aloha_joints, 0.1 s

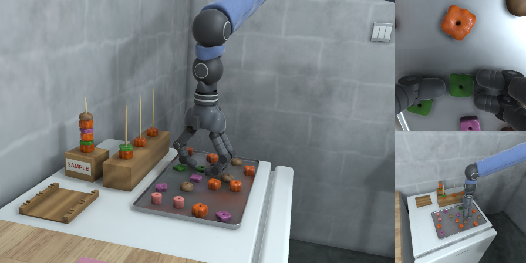R joints 105 40 -124 112 -64 1 3, 691 -241 9, 0 0 -100, -92 40 0, 33, tips 0 -29 159, 15 27 161, -15 27 161. Torso joints 713. Base. Camera 625 708 419, 8 -95 -31, -99 -11 6
[1.826, 0.702, -2.167, 1.959, -1.110, 0.021, 0.045, 0.22, 0.000, -0.029, 0.159, 0.015, 0.027, 0.161, -0.015, 0.027, 0.161, 0.713, 0.000, 0.000, 0.000]

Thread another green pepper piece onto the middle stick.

[1.826, 0.703, -2.167, 1.959, -1.110, 0.021, 0.045, 0.20, 0.000, -0.026, 0.159, 0.015, 0.024, 0.161, -0.015, 0.024, 0.161, 0.713, 0.000, 0.000, 0.000]
